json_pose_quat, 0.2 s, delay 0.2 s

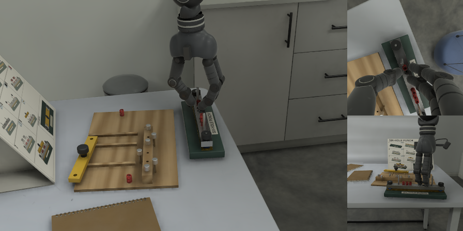R 718 -37 66, -7 -3 -100, -100 7 6, 12, tips 0 -18 177, 15 17 178, -15 15 177. Camera 504 907 553, 25 -84 -48, -96 -26 -3
{"arm": {"position": [0.718, -0.037, 0.066], "rotation": [0.034, 0.681, -0.731, -0.013], "gripper": 0.012, "thumb": [0.000, -0.018, 0.177], "index": [0.015, 0.017, 0.178], "middle": [-0.015, 0.015, 0.177]}}

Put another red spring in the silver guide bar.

{"arm": {"position": [0.720, -0.037, 0.080], "gripper": 0.014, "thumb": [0.000, -0.019, 0.177], "index": [0.015, 0.018, 0.178], "middle": [-0.015, 0.018, 0.178]}}
